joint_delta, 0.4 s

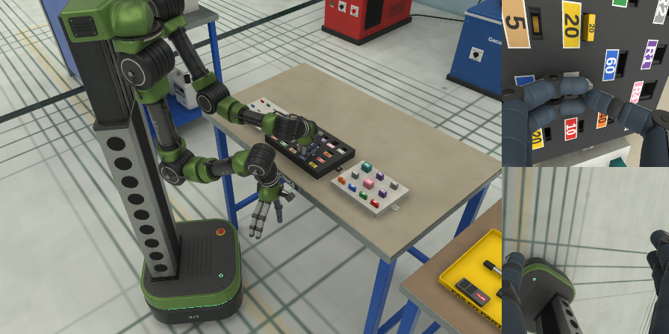R joints 31 -2 122 14 -110 98, 378 -446 77, -14 -44 -89, -57 -70 43, 126, tips 0 -75 146, 12 74 147, -12 74 147. L joints -44 25 71 -59 -84 -106, 586 -63 43, 26 25 -93, 80 49 35, 0, tips 0 8 128, 12 -6 130, -12 -6 130. Torso joints 685. Base. Camera 344 -1299 1080, 0 75 -66, 100 -6 -7

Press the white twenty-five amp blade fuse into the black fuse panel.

R499503498499498501500i500500500m500500500 L502495467501517527500t500497500i500500500m500501499 T499 B500500500
